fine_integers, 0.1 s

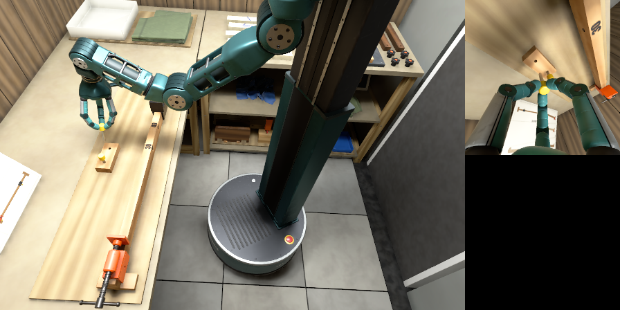R 548 -228 142, 18 37 -91, 10 92 39, 13, tips 0 -12 152, 14 8 152, -14 8 152. Base. Camera 470 527 843, -29 -53 -79, -90 43 5
54812,-22809,14201,1982,29181,5782,1282,0,-1181,15222,1379,796,15245,-1420,820,15208,0,0,0

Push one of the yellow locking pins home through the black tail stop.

54010,-24079,15065,4269,26860,8568,13,0,454,14348,-821,-604,13845,580,-280,13908,15,0,2
